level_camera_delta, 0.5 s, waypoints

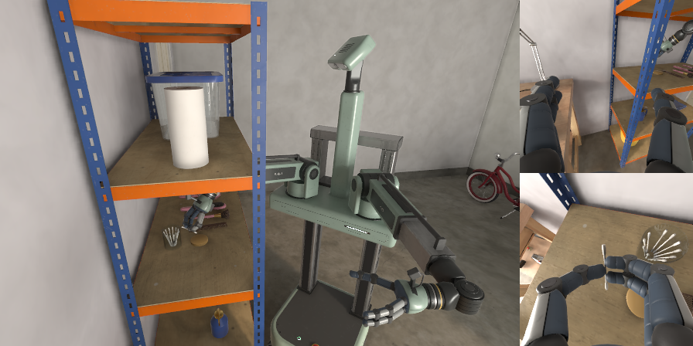R -278 617 915, -48 75 -45, -55 14 82, 0, tips 0 -10 130, 12 6 131, -12 6 131. L 258 551 532, -99 7 10, 10 4 99, 126, tips 0 75 145, 12 -74 147, -12 -74 147. Camera 733, 0 38 92, 100 0 0

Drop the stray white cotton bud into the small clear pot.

R431480532482487538500t500504498i500497499m500497499 L500500500
